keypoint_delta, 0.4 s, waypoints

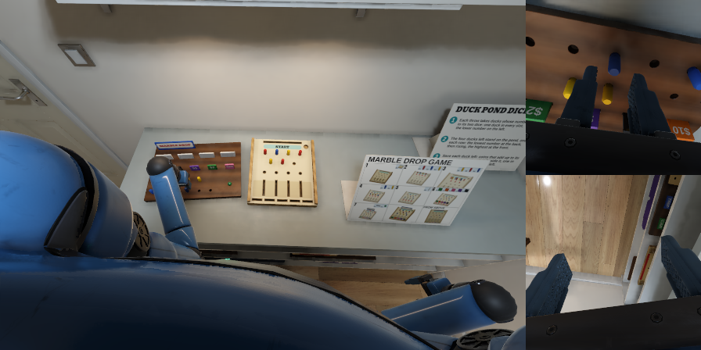R 479 749 -3, 0 100 0, -31 0 95, 94. L -332 804 411, -1 98 20, -100 0 -5, 34. Base. Camera 876, 0 87 50, 100 0 0

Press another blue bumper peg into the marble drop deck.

R500500500 L500533501499499500499499501 B500500500
